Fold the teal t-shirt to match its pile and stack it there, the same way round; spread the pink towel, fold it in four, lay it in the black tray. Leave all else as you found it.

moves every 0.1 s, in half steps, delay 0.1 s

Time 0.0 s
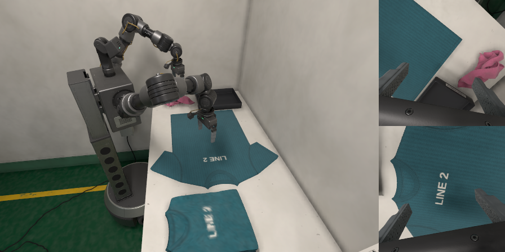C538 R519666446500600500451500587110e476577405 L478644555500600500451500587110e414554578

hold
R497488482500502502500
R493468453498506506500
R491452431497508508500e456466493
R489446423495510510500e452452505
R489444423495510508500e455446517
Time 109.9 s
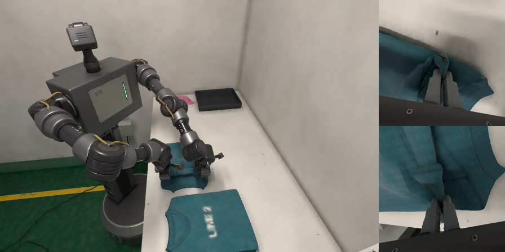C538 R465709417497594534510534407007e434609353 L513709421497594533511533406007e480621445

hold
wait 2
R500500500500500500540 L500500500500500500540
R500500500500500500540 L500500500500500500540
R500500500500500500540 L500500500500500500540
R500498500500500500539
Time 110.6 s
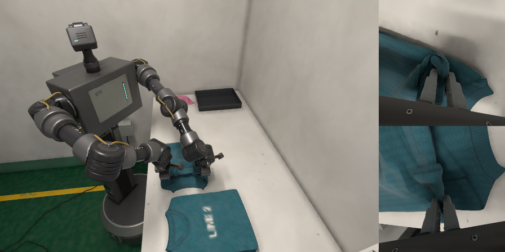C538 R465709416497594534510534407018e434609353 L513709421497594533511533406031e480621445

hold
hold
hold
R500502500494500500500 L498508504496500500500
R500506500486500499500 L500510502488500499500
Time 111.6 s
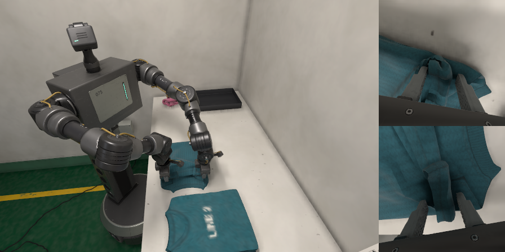C538 R465711416498599514511514402050e442606365 L514711421498599515511515402050e502616466

R502502476476500496500 L502500476474500498500
R502500468478500499500 L502500470478500499500
R502500468478500497500 L502500468478500499500
R504498472478498497500 L502500470478500499500
R504498472478498499500 L504500474478500499500
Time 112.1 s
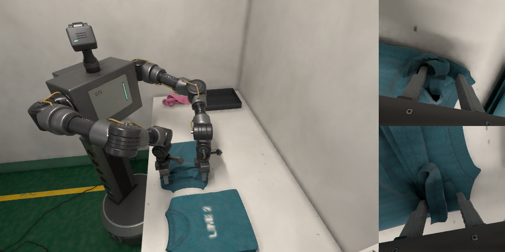C538 R465711410501600493511493401050e446603372 L514711414501600493511493401050e508617475

R504498472484500499500 L504500474484500499500
R502500470488500499500e500506498 L502500474488500499500
R502500468490500499500e499510488 L502500470490500499500
R502500468492500499500e497508492 L502500470490500497500
R504498470492500499500e499502492 L504498472492500497500
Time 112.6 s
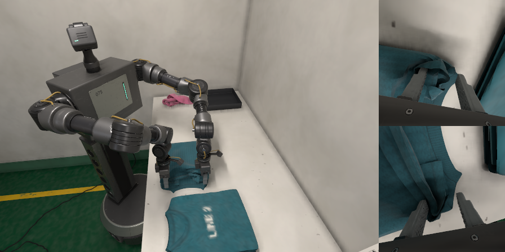C538 R466711403502598481511481402050e446604373 L515711408502598481511481402050e509619477

R504498470490500499500 L504498474492500499500
R502498472490500497500 L502498472490500499500
R502492474492500497500 L502492476492500499500
R501474482 L501472484
R503456490 L503454492498500500500
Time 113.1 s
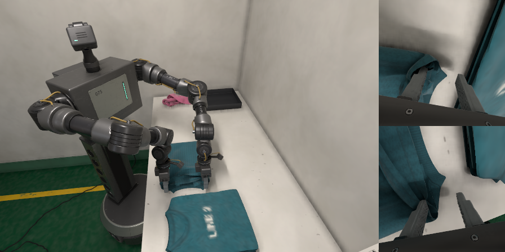C538 R467710397503597475511475404050e446603372 L515710402503597475511475404050e508619475

R500446496 L500446496
R498444502 L498446502500500500500
R493442514504500502500 L493442514504500500500
R490440527506500502500e494440506 L490440525508500501500
R488436533508500501500e491436507 L488436531508500501500e511446515
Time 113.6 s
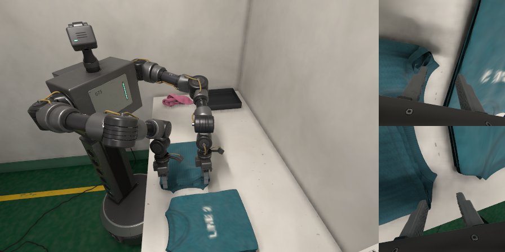C538 R466696397503597476511476404050e444591371 L515697402503597476511476404050e510610478

R488438535508500501500e493462508 L488438535508500501500e509444515
R488436533508500503500e488452497 L488436535510500503500
R488448527508500503500e490456503 L490448529508500503500
R493468516 L495470516
L498492506502500500500
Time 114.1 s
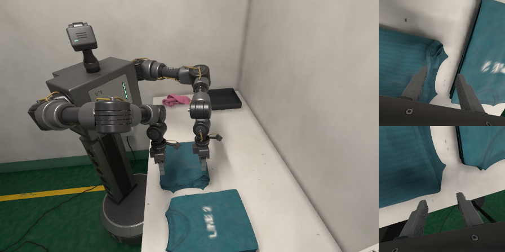C538 R463682405502598482511482402050e441579371 L512682410502598482511482402050e512599481

hold
L500500500
hold
R500500500 B500500494
B500500483
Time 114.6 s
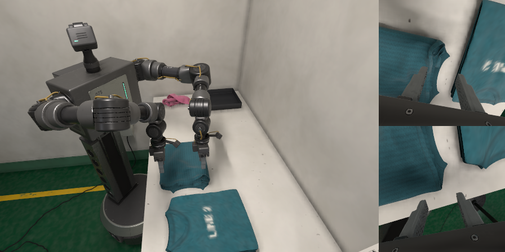C538 R463682405502598483511482402050e441579371 L512682410502598483511482402050e512598481

B500500468
R498500496 L496500494 B500500454
R496500496 B500500441
R496500496 B500500433
R496500498500502500500 L498500498 B500500426
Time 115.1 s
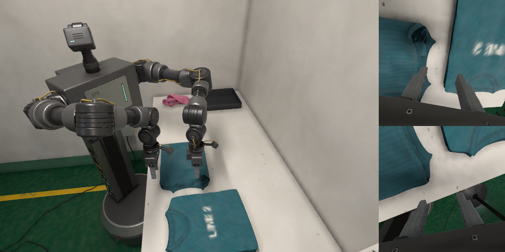C538 R452682393499598482497482402050e422579362 L501682390499598482496482402050e511598457

B500500422
B500500423
B500500425
B500500430
L500498502 B500500439
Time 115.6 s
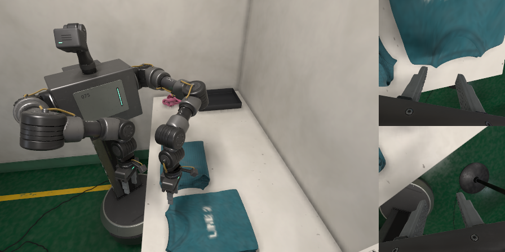C538 R427682375494598483469482406050e390579353 L473682360495598483470482406050e501599422

R502498502 B500500451
B500500464
L504500502 B500500479
R504500502 B502500492
R504500502500498500500 L506500504 B509500500
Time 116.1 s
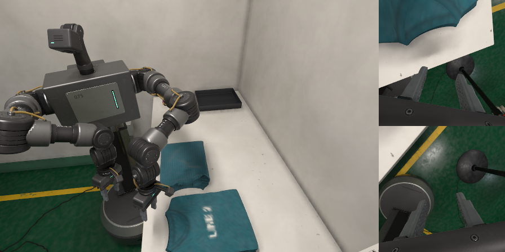C538 R413682369492598484457483412050e376579353 L457682348493598484457483411050e494599408

L504500502 B520500502
B533500501
B544500500
R503504492 B553500500
B559500500
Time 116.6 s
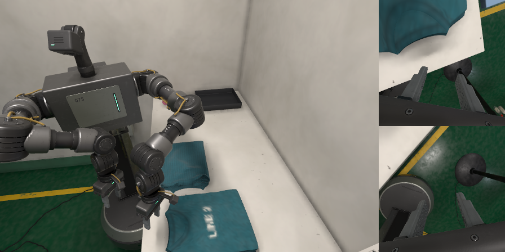C538 R420682356492598484458482411050e385579337 L464681335493598484457482411050e503599392

B563500500
B566500500
B566500500
B562500500
B557500499
